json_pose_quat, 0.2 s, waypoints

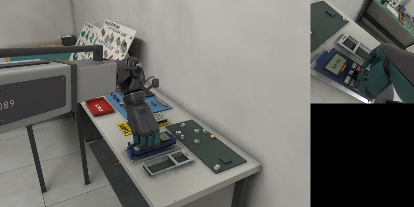R 617 96 31, 8 9 -99, -29 -95 -11, 0, tips 17 35 104, 19 60 105, 7 35 82, -9 30 75, -18 31 67. Base. Camera 176 -379 479, 63 64 -43, 72 -70 1
{"arm": {"position": [0.617, 0.096, 0.031], "rotation": [0.050, -0.987, 0.148, -0.034], "gripper": 0.000, "thumb": [0.017, 0.035, 0.104], "index": [0.019, 0.060, 0.105], "middle": [0.007, 0.035, 0.082], "ring": [-0.009, 0.030, 0.075], "little": [-0.018, 0.031, 0.067]}, "base": [0.000, 0.000, 0.000]}

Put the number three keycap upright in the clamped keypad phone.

{"arm": {"thumb": [0.017, 0.034, 0.104], "index": [0.019, 0.061, 0.104], "middle": [0.007, 0.034, 0.082], "ring": [-0.009, 0.030, 0.074]}}
